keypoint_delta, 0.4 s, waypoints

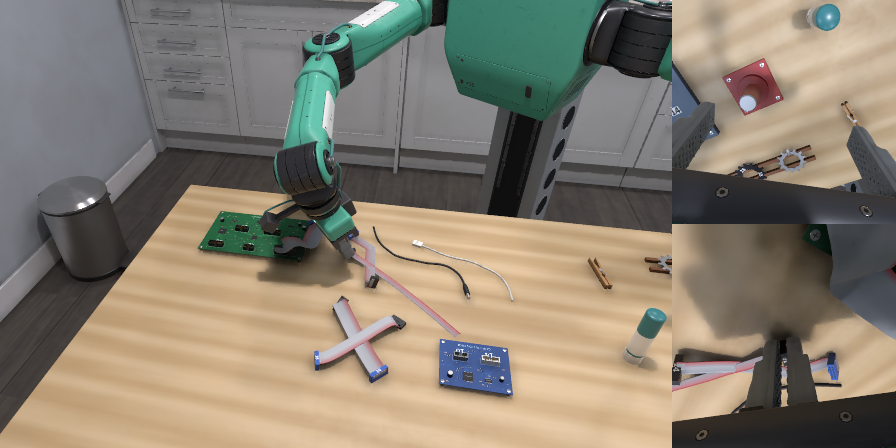R 14 583 679, 31 93 18, -47 -1 88, 6. L 515 415 492, 0 100 0, -71 0 70, 110. Camera 603, 0 61 79, 100 1 0

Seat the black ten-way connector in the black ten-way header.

R536496521424516458424516458 L500500500500500500500500500
